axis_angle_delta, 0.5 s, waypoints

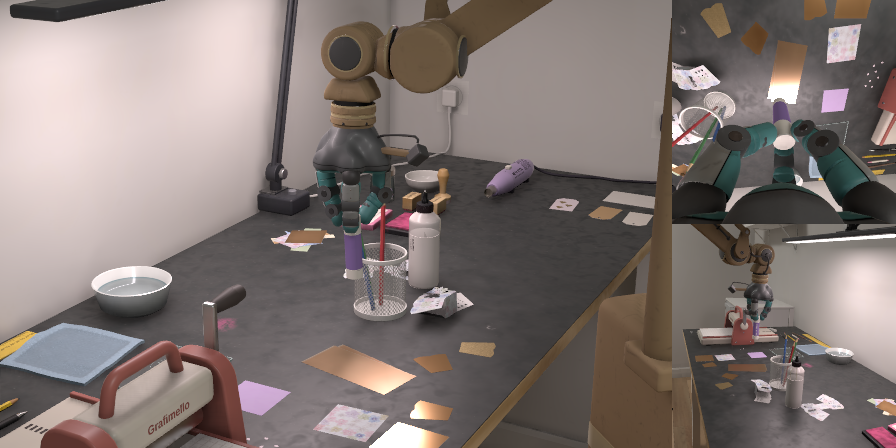R 336 460 978, -5 4 -100, -21 98 5, 17, tips 0 -19 118, 17 10 123, -16 9 122. Camera -1038 844 1462, 91 -24 -33, -26 -97 -1

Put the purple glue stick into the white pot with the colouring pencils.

position: 9.4 -6.1 0.3; rotation: -0.14 0.01 -0.99 20.6; gripper: 0.2; thumb: 0.0 0.6 -0.3; index: -1.0 -0.7 -0.7; middle: 0.9 -0.6 -0.6
